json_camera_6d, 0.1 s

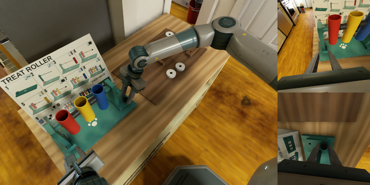R -65 30 817, -25 64 72, 65 67 -37, 38. L -246 231 606, -54 -7 84, 69 -61 39, 40. Base. Camera 1623, 0 -54 -84
{"right": {"position": [-0.065, 0.030, 0.817], "rotation": [0.718, -0.375, 0.586, 0.648, 0.668, -0.366], "gripper": 0.038}, "left": {"position": [-0.246, 0.231, 0.606], "rotation": [-0.483, -0.791, -0.375, 0.692, -0.607, 0.390], "gripper": 0.040}, "base": [0.000, 0.000, 0.000]}

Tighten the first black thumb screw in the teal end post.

{"right": {"position": [-0.066, 0.030, 0.817], "rotation": [0.713, -0.377, 0.591, 0.652, 0.667, -0.361], "gripper": 0.038}, "left": {"position": [-0.246, 0.231, 0.606], "rotation": [-0.483, -0.791, -0.374, 0.693, -0.607, 0.390], "gripper": 0.040}, "base": [0.000, 0.000, 0.000]}
